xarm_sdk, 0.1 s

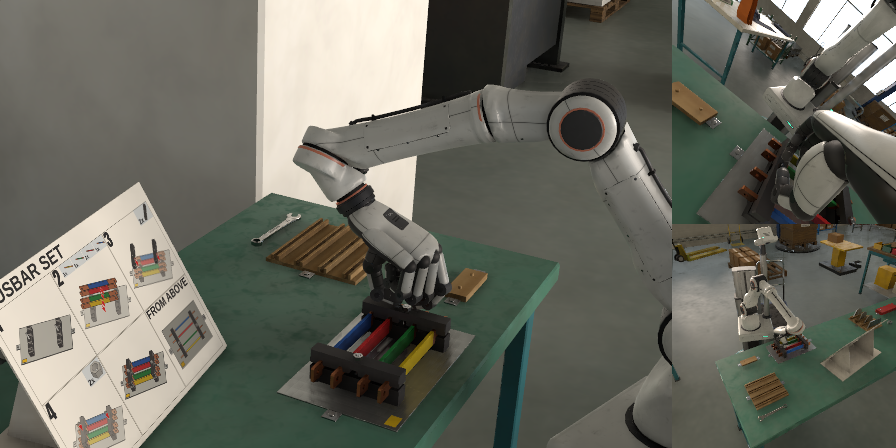R 476 185 918, -5 -1 -100, -92 -39 5, 4, tips 24 49 154, 25 84 157, 10 63 93, -14 60 82, -31 58 74. Base. Camera -545 1387 1772, 64 -65 -41, -70 -72 4
arm.set_servo_cartesian([476.3, 185.5, 917.7, 176.9, 0.6, -67.1])
arm.set_gripper_position(23)
arm.move_thumb(24.0, 48.5, 154.2)
arm.move_index(25.4, 83.8, 156.6)
arm.move_middle(9.5, 63.2, 93.0)
arm.move_ring(-14.0, 60.1, 81.8)
arm.move_little(-31.1, 58.1, 74.3)
base.move(0.0, 0.0, 0.0)

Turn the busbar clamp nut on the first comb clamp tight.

arm.set_servo_cartesian([475.0, 184.1, 917.7, 176.6, 0.0, -38.3])
arm.set_gripper_position(19)
arm.move_thumb(24.6, 48.8, 154.2)
arm.move_index(25.5, 84.3, 156.6)
arm.move_middle(9.0, 61.9, 101.2)
arm.move_ring(-14.0, 55.8, 87.9)
arm.move_little(-30.6, 56.2, 80.7)
base.move(0.1, -0.1, 0.0)
